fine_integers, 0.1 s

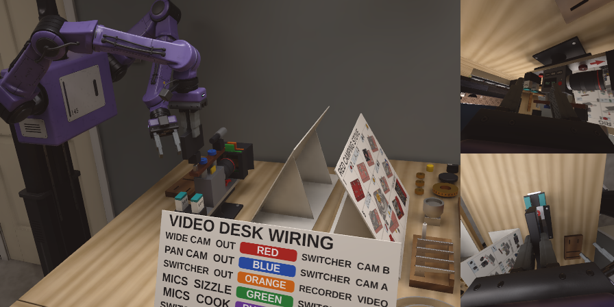R 593 -130 326, 1 1 -100, -100 -1 -1, 15. L 421 19 194, 48 -56 -67, 76 65 0, 50. Base. Camera 1199 -1226 755, -38 85 -37, 92 38 -8
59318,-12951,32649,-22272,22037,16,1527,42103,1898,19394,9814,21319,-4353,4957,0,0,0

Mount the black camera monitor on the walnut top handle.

59332,-12953,32420,-22295,22014,5,119,42092,1906,19391,9814,21317,-4355,4957,-13,2,1
